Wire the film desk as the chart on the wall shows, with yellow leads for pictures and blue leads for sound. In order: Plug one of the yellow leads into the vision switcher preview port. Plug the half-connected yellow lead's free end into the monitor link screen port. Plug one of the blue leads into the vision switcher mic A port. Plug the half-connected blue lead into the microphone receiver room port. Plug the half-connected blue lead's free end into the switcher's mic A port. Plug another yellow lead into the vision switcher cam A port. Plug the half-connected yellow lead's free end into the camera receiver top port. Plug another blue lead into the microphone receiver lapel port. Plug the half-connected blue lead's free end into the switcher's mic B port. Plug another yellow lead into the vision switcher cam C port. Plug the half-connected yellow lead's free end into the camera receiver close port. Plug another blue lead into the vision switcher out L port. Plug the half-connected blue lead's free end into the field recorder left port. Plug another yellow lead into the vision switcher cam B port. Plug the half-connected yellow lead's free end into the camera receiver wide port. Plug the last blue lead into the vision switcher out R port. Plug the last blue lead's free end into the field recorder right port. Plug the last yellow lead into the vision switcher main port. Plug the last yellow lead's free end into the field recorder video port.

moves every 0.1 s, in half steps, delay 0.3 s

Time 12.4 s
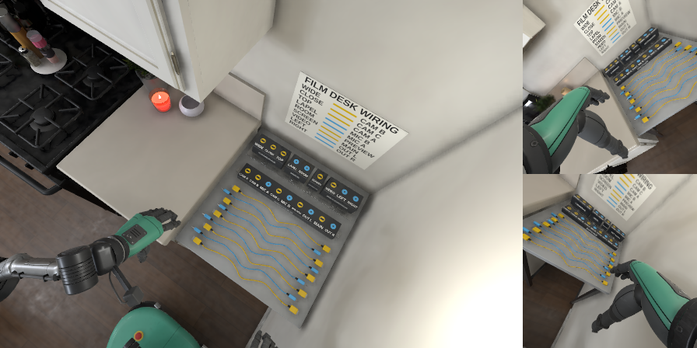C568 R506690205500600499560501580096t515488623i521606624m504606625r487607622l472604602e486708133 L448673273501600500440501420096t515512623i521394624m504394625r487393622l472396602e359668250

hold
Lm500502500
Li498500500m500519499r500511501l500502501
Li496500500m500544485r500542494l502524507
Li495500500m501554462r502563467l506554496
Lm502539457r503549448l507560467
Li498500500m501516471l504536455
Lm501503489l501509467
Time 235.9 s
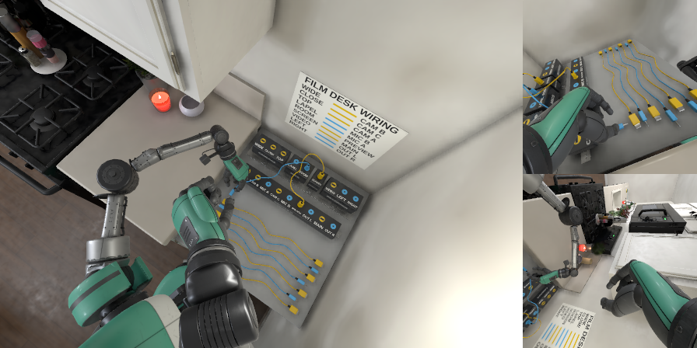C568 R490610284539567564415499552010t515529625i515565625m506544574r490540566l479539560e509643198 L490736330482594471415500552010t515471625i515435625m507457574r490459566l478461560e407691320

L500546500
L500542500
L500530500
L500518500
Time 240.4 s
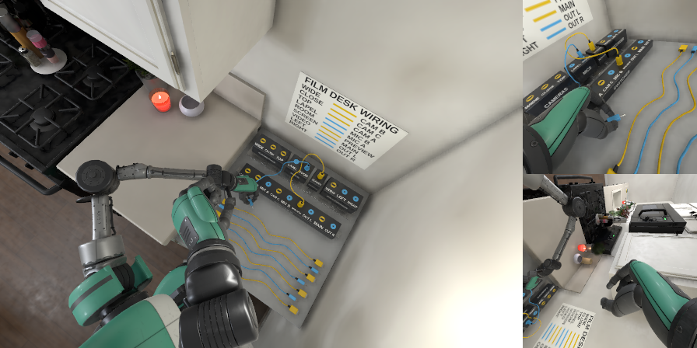C568 R489610284539567564415499552010t515529625i515565625m506544574r490540566l479539560e509643198 L509745319515594470411500455000t515464625i516442626m507455563r490458556l478458551e395688318

L524504482500462500500
L524506482500460500500
L521508484500460500500t502489497r500499500
L517512485500462500500
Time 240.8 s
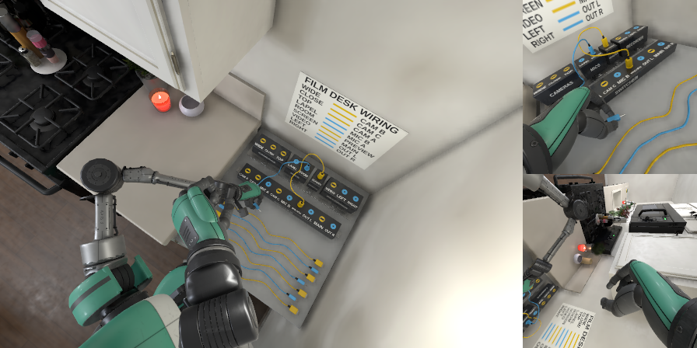C568 R489610284539567564415499552010t515529625i515565625m506544574r490540566l479539560e509643198 L514746315523594475426500433000t515464625i516442626m507455563r490458556l478458551e401684318

L513514489500466500500
L511512491500470498500
L506512495500480500500
L502510496500490500500
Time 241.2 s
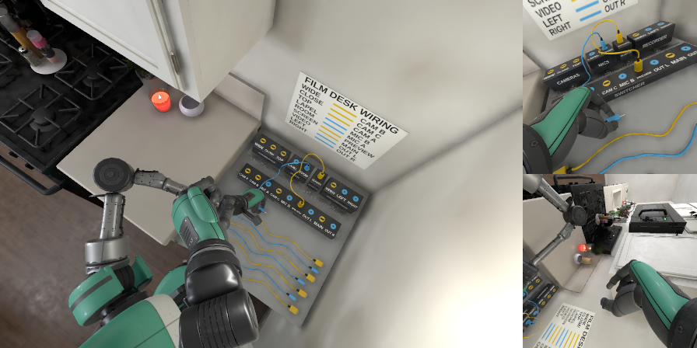C568 R490610284539567564415499552010t515529625i515565625m506544574r490540566l479539560e509643198 L518747313528594481445500417000t515464625i516442626m507455563r490457556l478458551e410682318

L502508498
L500506498
hold
Lt501492497i501508497
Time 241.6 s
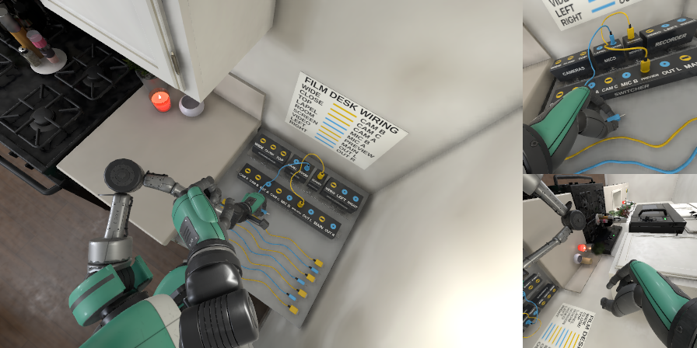C568 R490610284539567564415499552010t515529625i515565625m506544574r490540566l479539560e509643198 L520750311532594487461500408000t516464625i516442626m507455563r490457556l478458551e416682318

Lt500497499i500503499
Lt500501500i500499500
Lt500502500i500499500
Lt500502500i500499500
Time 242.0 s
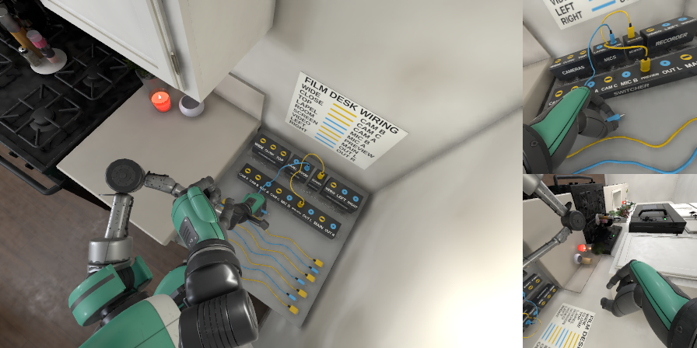C568 R489610284539567564415499552010t515529625i515565625m506544574r490540566l479539560e509643198 L521751311532594487461500408000t516464625i516442626m507455563r490457556l478458551e416683318

L500502500t500503500i500498500
Lt500507500i499494500m500500502r500501501l500501501
Lt499507500i499493500r500500503l500500503
Lt499506500m500500505r500501504l500501504
